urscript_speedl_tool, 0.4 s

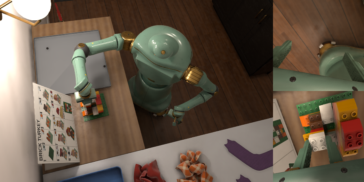R -167 1209 474, 0 100 0, 95 0 30, 30. L 462 1628 516, 0 100 -1, -87 0 50, 110. Base. Camera 2122, 10 90 42, 99 -11 0

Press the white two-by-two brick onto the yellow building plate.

speedl(in_tool([-0.002, -0.001, 0.018, 0.00, 0.00, 0.00]), a=5) # right
rq_move(255) # right
speedl(in_tool([0.000, 0.000, 0.000, 0.00, 0.00, 0.00]), a=5) # left
rq_move(0) # left
set_base([0.000, 0.000, 0.000])
